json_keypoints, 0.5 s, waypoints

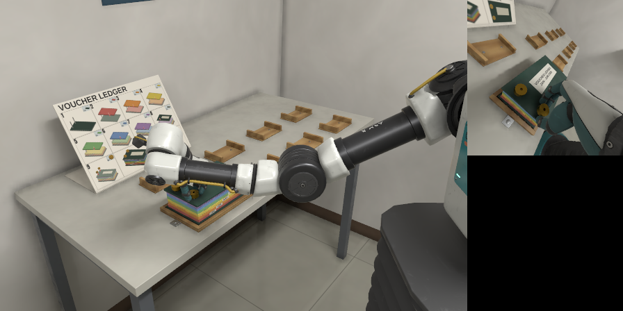R 569 -357 94, 0 1 -100, -47 -88 -1, 26, tips 15 26 124, 24 67 125, 6 67 125, -11 43 56, -22 42 51. Base. Camera 403 518 651, 6 -89 -45, -100 -5 -2
{"arm": {"points": [569.0, -358.0, 213.6, 579.2, -336.2, 93.9, 557.8, -376.8, 93.4], "thumb": [15.0, 26.3, 124.2], "index": [24.3, 67.1, 125.2], "middle": [5.6, 67.4, 124.9], "ring": [-10.5, 42.7, 55.6], "little": [-21.8, 41.6, 50.9]}, "base": [0.0, 0.0, 0.000]}

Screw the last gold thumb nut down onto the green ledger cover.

{"arm": {"points": [567.4, -357.5, 214.7, 555.9, -333.9, 94.9, 578.9, -378.1, 94.4], "thumb": [14.8, 24.5, 124.3], "index": [23.3, 69.7, 125.3], "middle": [6.6, 69.5, 124.9], "ring": [-10.4, 40.2, 63.1], "little": [-21.1, 39.3, 57.1]}, "base": [0.0, -0.2, 0.001]}
